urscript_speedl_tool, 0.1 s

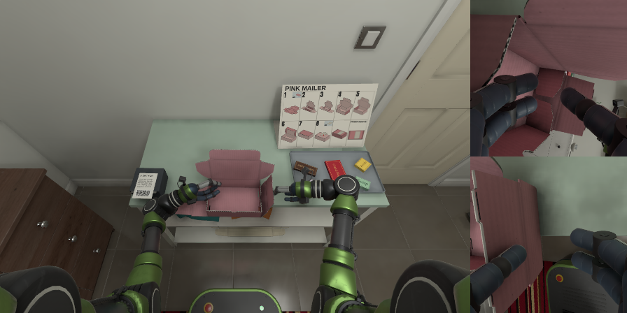R 179 795 387, -48 84 26, 87 49 -1, 39, tips 0 -29 146, 12 28 147, -12 28 147. L -75 801 421, 84 36 42, 32 -93 16, 19, tips 0 19 146, 12 -18 147, -12 -17 146. Base. Head 0 54. Camera 891, 0 81 58, 100 0 0

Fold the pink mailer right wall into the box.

speedl(in_tool([-0.017, -0.148, 0.064, -0.36, -0.08, -0.31]), a=5) # right
rq_move(164) # right
set_thumb([0.000, -0.020, 0.000]) # right
set_index([0.000, 0.020, 0.000]) # right
set_middle([0.000, 0.029, 0.001]) # right
speedl(in_tool([0.000, 0.000, 0.000, 0.00, 0.00, 0.00]), a=5) # left
rq_move(203) # left
set_thumb([0.000, 0.000, 0.000]) # left
set_index([0.000, 0.000, 0.000]) # left
set_middle([0.000, 0.000, 0.000]) # left
set_base([0.000, 0.000, 0.00])
set_head([0.00, 0.00])
